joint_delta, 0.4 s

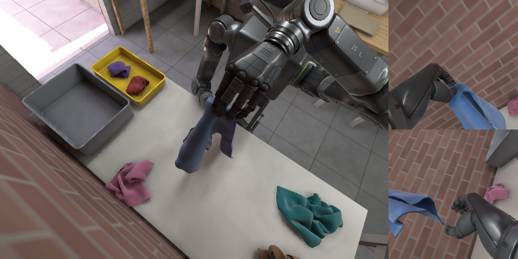R joints 17 4 -48 110 98 53 -2, 489 3 231, 74 53 41, 58 -81 0, 47, tips 15 17 124, 21 79 125, 4 79 125, -12 80 121, -28 82 109. L joints 137 23 -82 89 66 -82 63, 518 34 581, 56 -6 -82, -82 8 -57, 0, tips 14 -44 122, 16 -60 126, 4 -58 126, -13 -53 122, -27 -52 109. Torso joints 265. Base. Camera 721 93 892, -38 -20 -90, -59 80 7

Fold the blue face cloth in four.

R501500500497497500503504t500496500i500501500m500500500r500500500l500500500 L500500500500500500501499t505474486i504524490m501511495r501501500l500500500 B500500500
